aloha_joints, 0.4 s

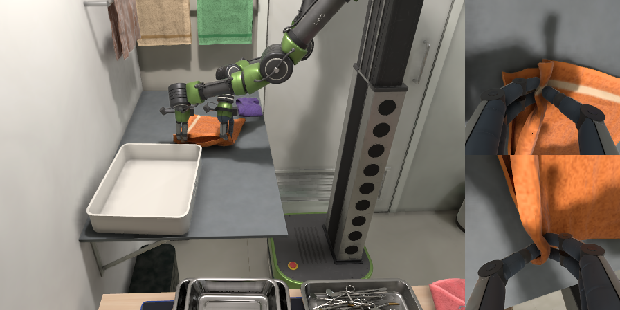R joints -35 10 80 24 -64 135, 458 86 56, -3 -9 -100, -26 -96 9, 1, tips 0 -7 140, 12 10 144, -12 11 145. L joints -8 29 46 49 -73 79, 627 45 40, 8 -13 -99, -6 -99 12, 2, tips 0 8 143, 12 -11 146, -12 -12 146. Torso joints 845. Base. Camera 465 1296 781, -2 -83 -56, -100 3 -1
[-0.146, 0.513, 0.795, 0.858, -1.267, 1.375, 0.02, 0.000, 0.008, 0.143, 0.012, -0.011, 0.146, -0.012, -0.012, 0.146, -0.618, 0.176, 1.392, 0.418, -1.111, 2.352, 0.01, 0.000, -0.007, 0.140, 0.012, 0.010, 0.144, -0.012, 0.011, 0.145, 0.845, 0.000, 0.000, 0.000]

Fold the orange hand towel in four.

[-0.120, 0.515, 0.767, 0.876, -1.254, 1.394, 0.26, 0.000, 0.024, 0.146, 0.012, -0.023, 0.146, -0.012, -0.023, 0.147, -0.618, 0.175, 1.393, 0.417, -1.111, 2.352, 0.00, 0.000, 0.013, 0.129, 0.012, -0.009, 0.135, -0.012, -0.008, 0.135, 0.845, 0.000, 0.000, 0.000]
